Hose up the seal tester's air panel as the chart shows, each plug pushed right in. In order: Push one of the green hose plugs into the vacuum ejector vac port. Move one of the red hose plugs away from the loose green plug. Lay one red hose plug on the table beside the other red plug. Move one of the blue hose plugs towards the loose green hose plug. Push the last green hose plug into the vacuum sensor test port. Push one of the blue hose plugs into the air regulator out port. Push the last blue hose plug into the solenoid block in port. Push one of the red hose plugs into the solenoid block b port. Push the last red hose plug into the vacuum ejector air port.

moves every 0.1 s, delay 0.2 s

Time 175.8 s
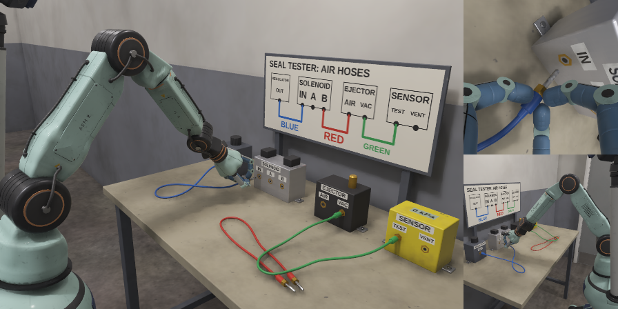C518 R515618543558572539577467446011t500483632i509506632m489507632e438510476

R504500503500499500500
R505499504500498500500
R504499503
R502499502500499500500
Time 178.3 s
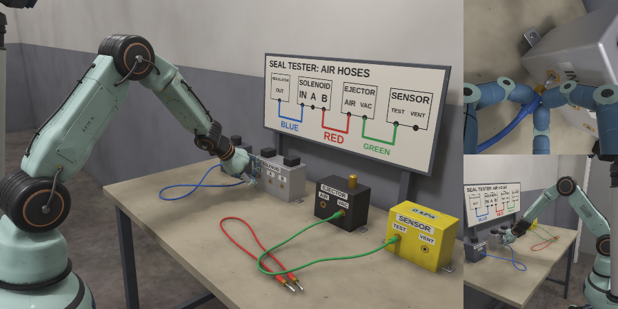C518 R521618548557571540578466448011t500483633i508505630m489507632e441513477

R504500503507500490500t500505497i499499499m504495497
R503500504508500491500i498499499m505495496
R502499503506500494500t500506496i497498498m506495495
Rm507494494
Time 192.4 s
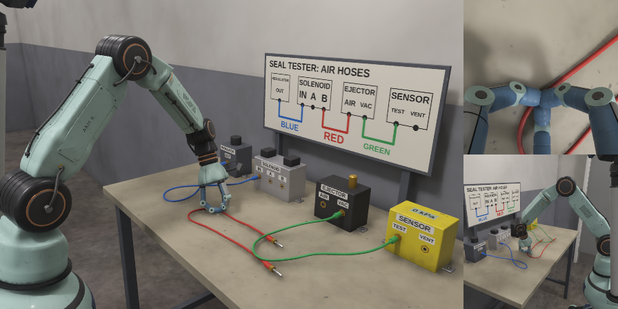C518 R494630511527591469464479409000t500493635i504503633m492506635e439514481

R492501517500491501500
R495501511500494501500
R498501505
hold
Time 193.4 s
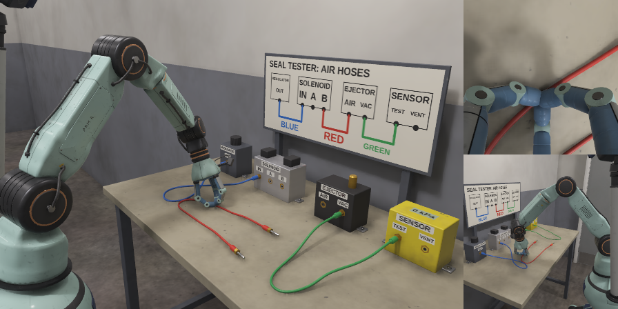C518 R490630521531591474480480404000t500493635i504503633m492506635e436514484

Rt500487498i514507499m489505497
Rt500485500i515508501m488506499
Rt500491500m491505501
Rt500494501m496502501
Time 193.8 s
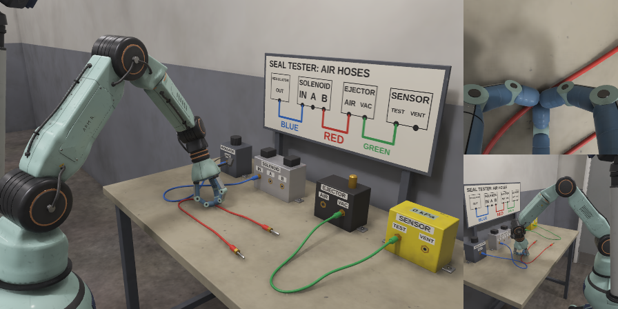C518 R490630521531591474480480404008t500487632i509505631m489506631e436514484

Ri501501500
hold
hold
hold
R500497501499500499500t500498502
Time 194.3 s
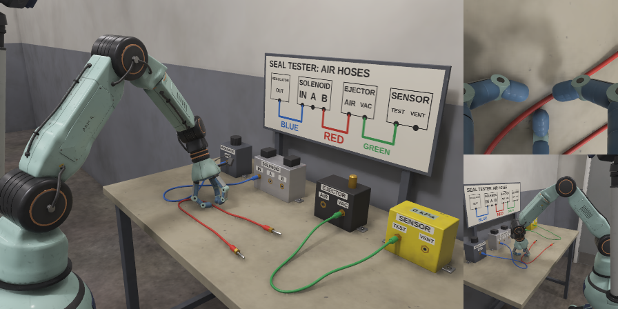C518 R490630521531592474480480404028t500478632i519511632m481511632e436514484

R501492500499501498500t500496502i502501500m497502501
R502485499497502496500t500498500m498501500
R503479497494502494500t500496499i505503500m495503500
R505477495492502492500t500495499i506503500m494503500
R507478493490502489500t500496500m496503500
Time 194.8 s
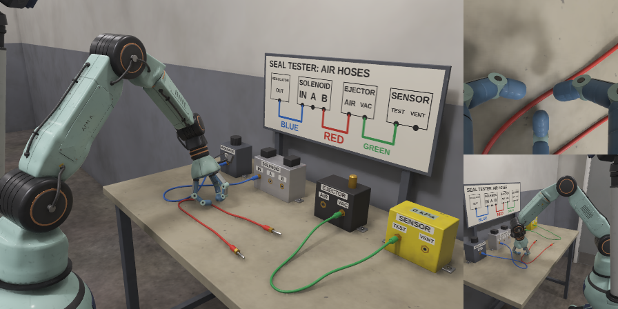C518 R490626521534590472478478405032t500475633i520512632m479512633e434513483

R508478492488502487500t500493504i509505505m492505505
R509479492487503487500t500494504
R510480491487503487500t500490510i507505509m492504509
R511480489488502487500t500495506i504503505m495502505
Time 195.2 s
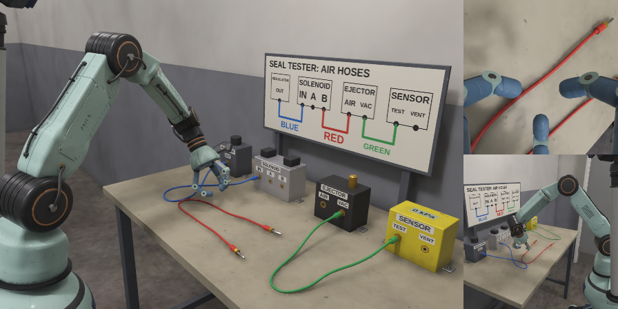C518 R494616517546579459471469409045t500469634i527515634m474516634e432512484

R515484484490502490500t500491508i508505508m492504508
R521489478493503493500
R529494471496504496500
R534499466499505499500
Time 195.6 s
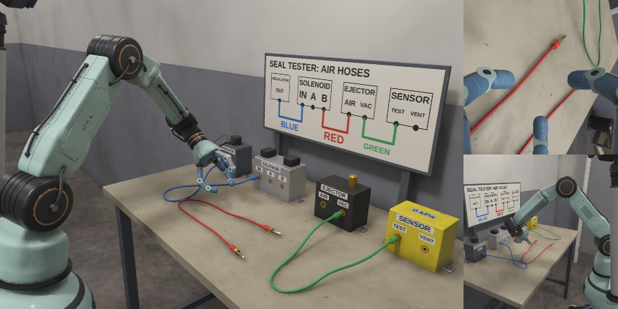C518 R498608513556563446462461416063t500461642i534520641m466520642e432514486

R533503466502504502500
R529506469506504505500t500499500
R524510474509503507500
R521513479511503508500
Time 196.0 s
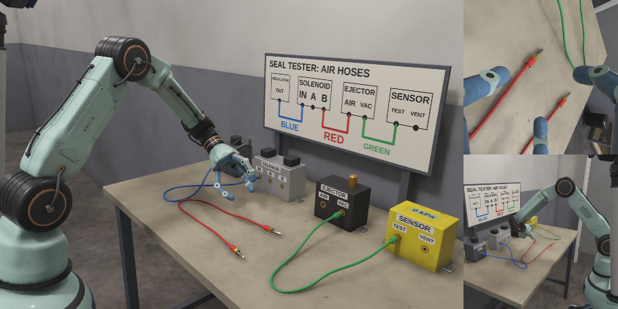C518 R513606498553560440455460420075t500455646i540523646m460523646e438514482

R515516485509503507500
R510518490506502504500
R504515496502502502500
R501511498500501500500
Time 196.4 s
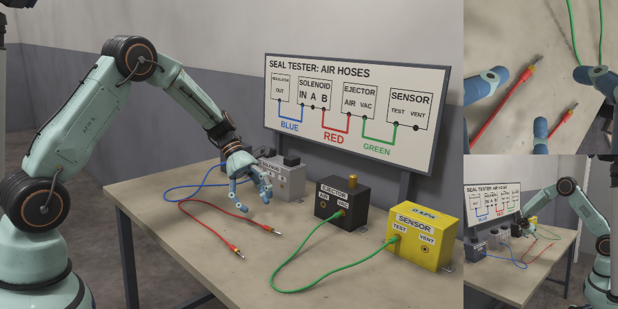C518 R522612488543573446455466418076t500454646i540523646m460523646e444514476

R500506500
R500502500
hold
hold
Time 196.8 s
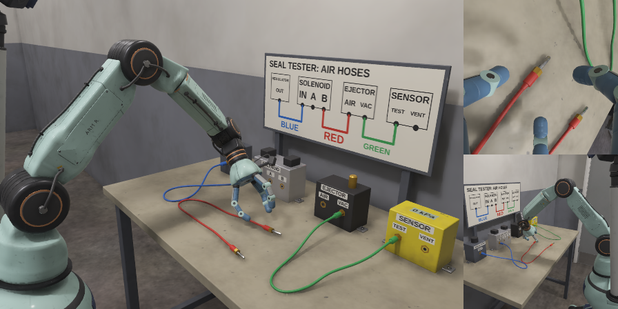C518 R523617487541574447454467418076t500454646i540523646m460523646e446516477

R501502498500499501500t500508494i490494489m510494488
R503504496501498502500t500512489
R506508493503497503500t500513487i489493488m511494488
R507510491504496503500t500511492i490494494m510495495
R508511490505495503500i490494497m510495498
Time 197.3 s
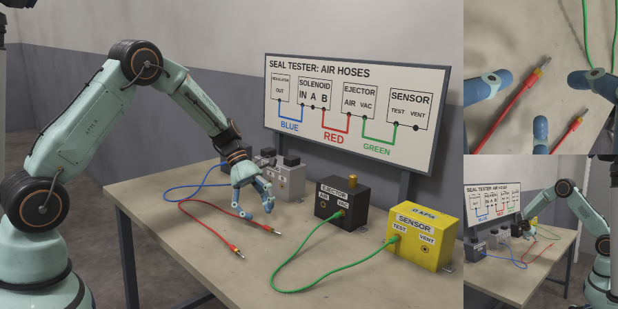C518 R524618486541575448456466417058t500462641i532518638m469518638e446516476

R508512490505495504500i494497499m505497499
R507513492503496503500t500503500i495497500m505497500
R505512494502498502500t500505500i497498500m503498500
R503511497t500507500
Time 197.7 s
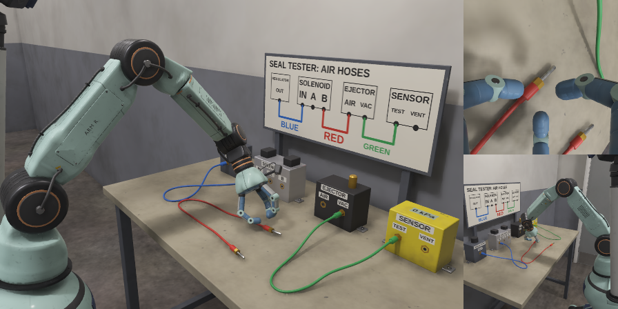C518 R527623482540580456463470412035t500473633i521512633m479512633e448516473

R502511498501499500500t500504498i498499498m502499498
R502508499t500502500i499500500m501500500
R501505499500500500500t500500499i497499499m503498499
Rt500501499i495497498m505497498
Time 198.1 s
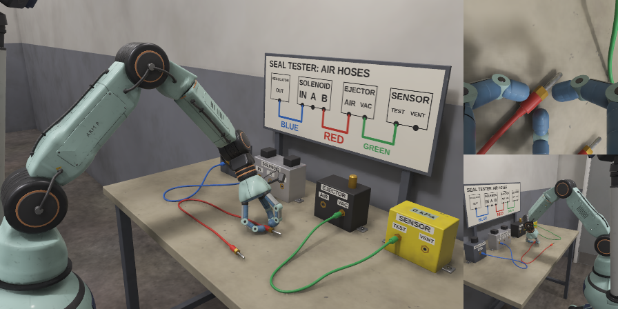C518 R529628481540582458466471411026t500479633i518510632m482510633e451518473

Rt500500501i500500501m499500501
Rt500504502i497498501m503498501
hold
R500503498t500504500i496498500m504498500
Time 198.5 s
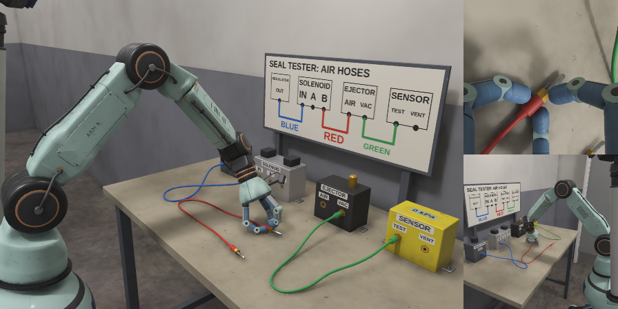C518 R529629481540582459466472410020t500480631i515509631m485509631e451518473

Rt500504500i496497500m505497500
Rt500499500i500499500m501500500
Rt500501499i497498497m503498497
Rt500503497i494497495m505497495
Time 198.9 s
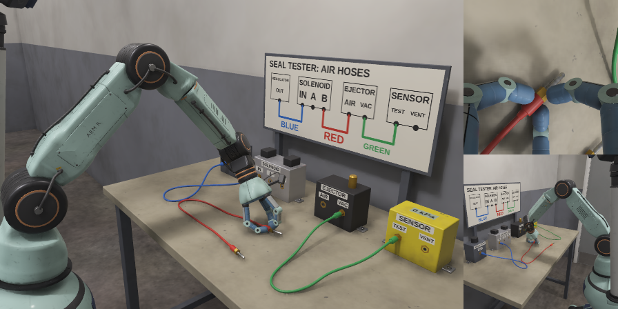C518 R529629481540582459466472410014t500484632i513508633m487508633e451518473

Rt500505498i492496495m507496495
R500501500t500504498i493496495m506496496
R500500499
R500496499
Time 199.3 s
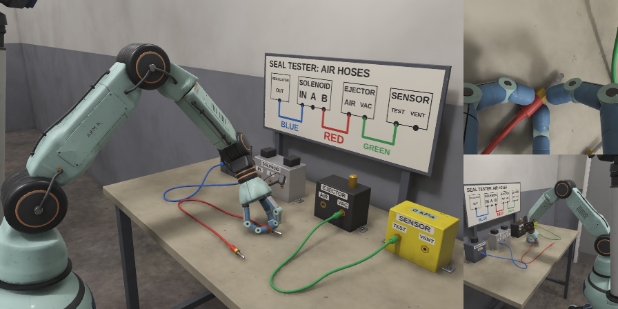C518 R529629481540582459466472410014t500484631i513507632m488507632e451518473

R500491500i495497497m505496497
R500487500t500502499i496498497m503497497
R500484500
R500484500
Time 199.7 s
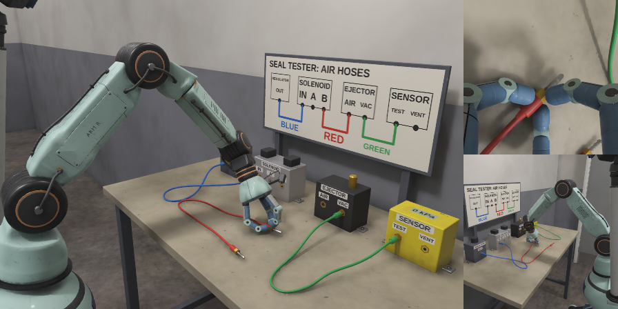C518 R529628480540582459466471410013t500484632i512507632m488507632e451517472

R500487500
R500492500
hold
hold
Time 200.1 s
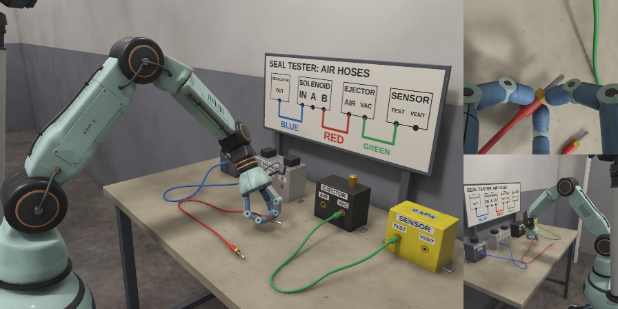C518 R529621480540582459466471410013t500484632i512507631m488507632e448514470

hold
R500497500500498500500t500504498i496497498m505496497
R499493500499494499500
R499488501499490498500
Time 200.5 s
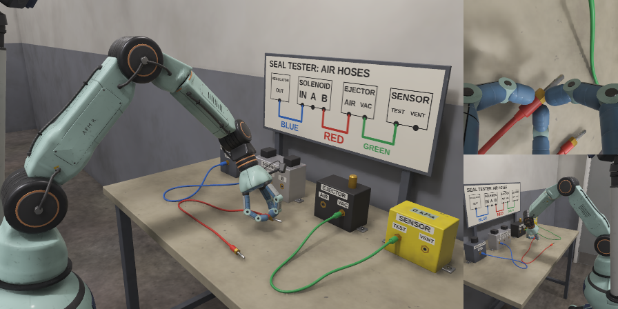C518 R529620480540582458466471410013t500484632i512507631m488507632e448514470

R498486503499487497500i496497497
R498487507498486494500
R498491510497486492500m505496496
R497493512496486491500
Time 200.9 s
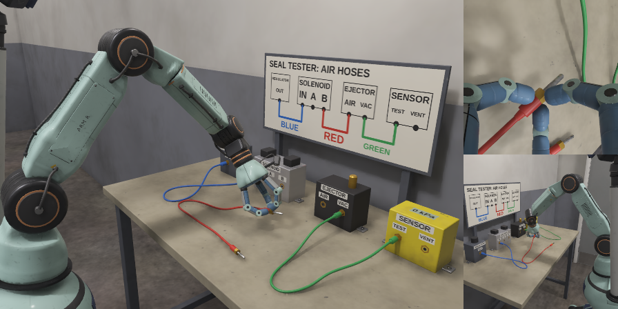C518 R529615481550579464480470407013t500484632i512507632m488507632e443510468

R497494512496485490500
R497494513497485490500
R497494513497486491500
R497494513496486490500
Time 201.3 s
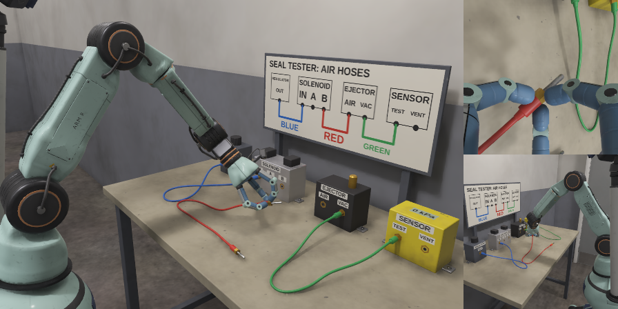C518 R528611487567569473497467406013t500484632i511506632m488507632e438507467

R497495512496486490500
R497495512497486490500
R497494513497485490500
R497496513497485493500t500505497m505495496
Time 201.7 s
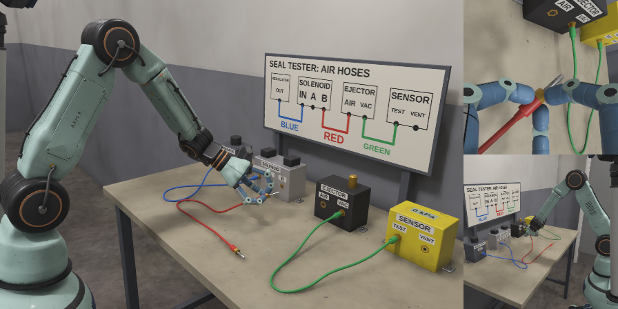C518 R527609492579558483509462408013t500484632i511506632m488507632e436505467

R498498513498485496500
R498501513498485500500
R498504513498485504500
R498506513498484506500
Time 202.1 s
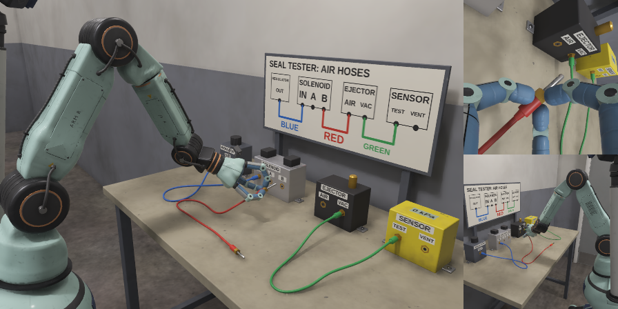C518 R526607498587549500525456414013t500484632i511506632m488507632e435504467

R498507513498484507500m505494495
R499507513498484508500m505494496
R499507513497484508500i495497497m506494495
R498506514497484508500t500506496i494497496m507493494
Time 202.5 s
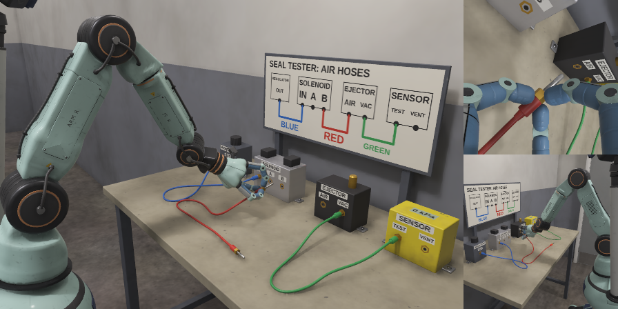C518 R525610506580557521550456425013t500484632i511506632m488507632e435503464

R499506514498484508500
R500507513499486507500
R501507513498487507500
R505507514498489506500i495497497m506494495
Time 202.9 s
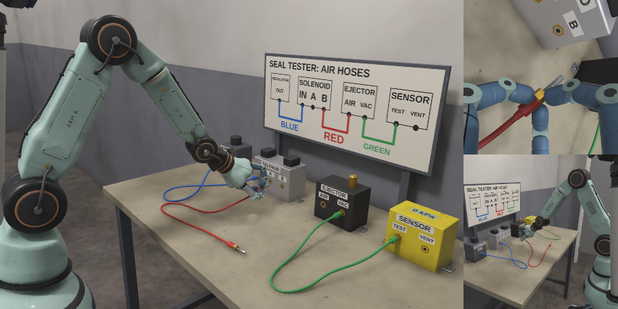C518 R524613512566566535571461442013t500484632i511506631m487507632e436504462

R509508514499492504500t500507495m507493494
R513509515t500505497i497498499m505495496
R516508515500498500500i498498499
R514506512500499500500
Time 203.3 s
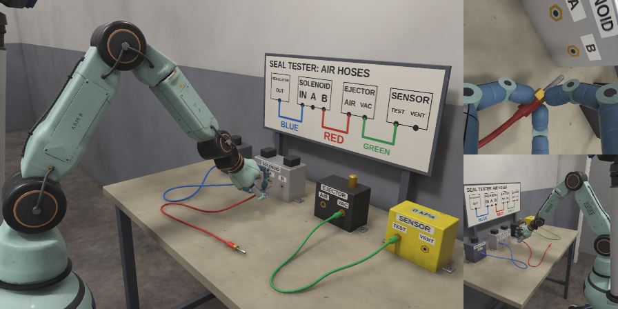C518 R527617518556572542581465453013t500484632i511507632m487506632e441506463

R510504507i498498498
R505502504
hold
hold
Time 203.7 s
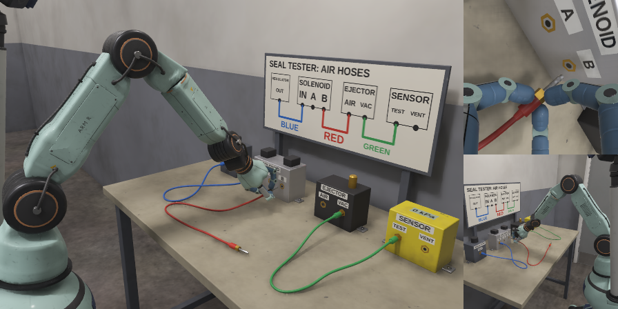C518 R532619522555572542581465453013t500484632i511506632m487506632e446511467

hold
R503500501
R505501503500499500500
R506502503
R506502503500499500500
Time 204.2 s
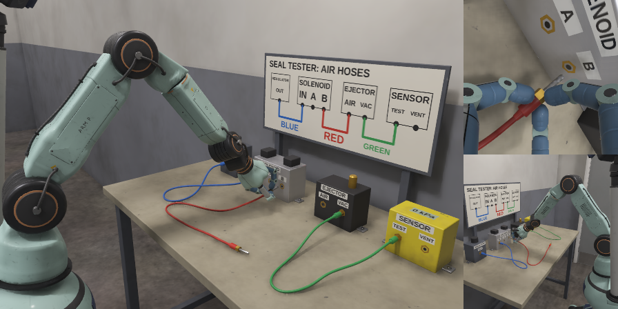C518 R533619523555572542581465453013t500484632i511506632m487506632e446511467

R504501503
R503501502
R503500502
R503500503
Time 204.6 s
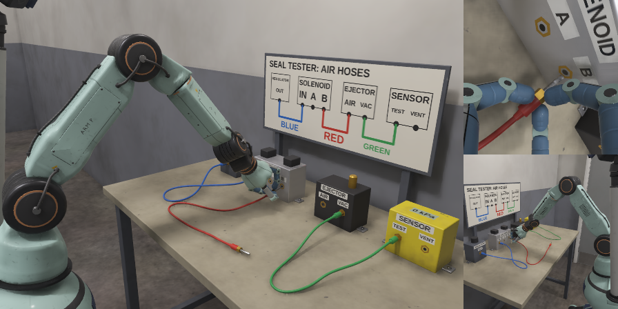C518 R535620524554572543582465455013t500484632i511506632m487506632e448513468

R503500503
R503500502
R503500502t500506496i499498499
hold
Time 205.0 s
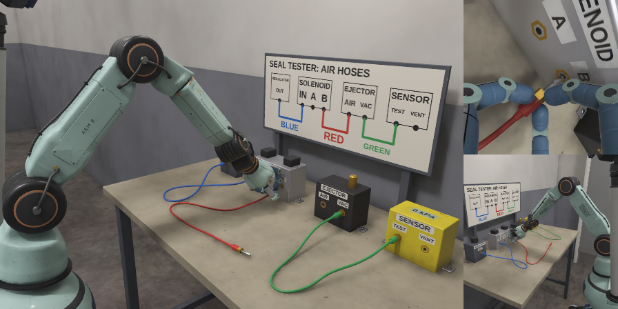C518 R537620525554572543582465455013t500484632i511506632m487506632e449514468

R502498501
R502496501501500499500
R501495502503499497500
R501495502505499494500
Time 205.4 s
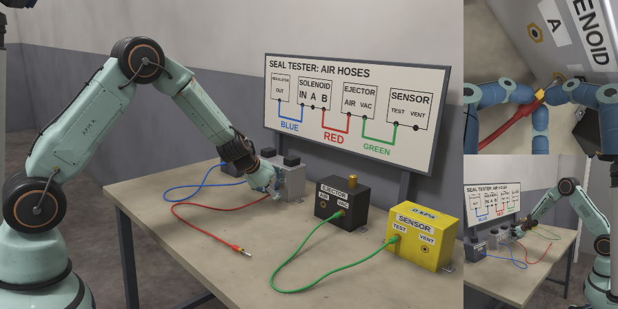C518 R537620526554572543582465455013t500484632i511506632m488507632e449514468

R502496501506500491500
R504498501507501490500t500503498i498500499m504497498
R504500502508500490500
R504500502507500491500i498500499m504496497
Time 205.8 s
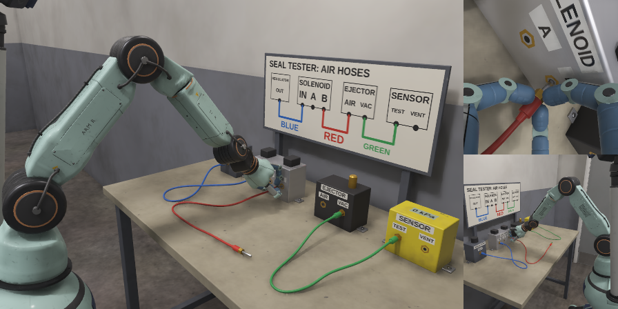C518 R538618527560564548579461453012t500485632i510505631m487507632e449514468

R503500502505500493500t500504497i498499498m505496496
Rt500505497i498499498m506495496
Rt500506496i497499498m507495495
Rt500507496i497499498
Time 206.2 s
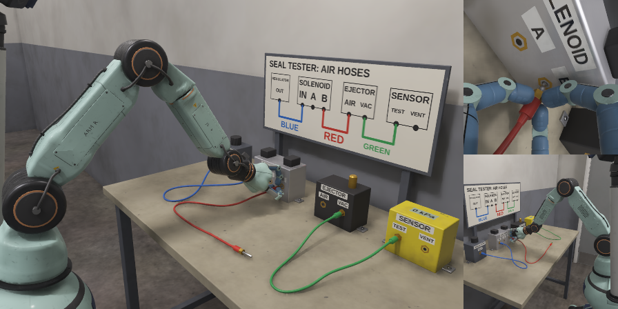C518 R539617527567551553574456449011t500484632i509505630m487506632e451516469

Ri497498498m508494494
hold
Ri499499500m507494495
Rt500503498i500501500m503497498
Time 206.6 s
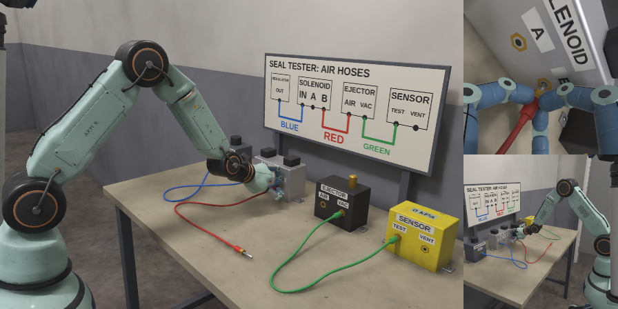C518 R539617527568551553574456448008t500484632i505503627m487507632e451516469

Rt500499500i501501500m499500500
Rt500497500i503502500m498501500
Rt500496500i504502501m496502500
Rm497502500
R500500500
Rt500501500i506503502m499501500
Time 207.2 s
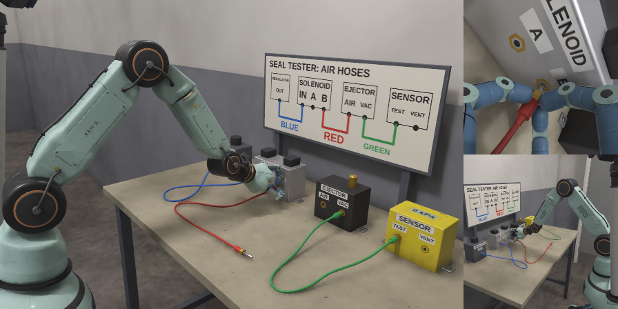C518 R540617528568551554574456448013t500481632i507505627m485507632e451516469

Ri507504503
R498501499i506503503m500501500
R495502496499501501500t500500501i504502503
R491502494499501502500
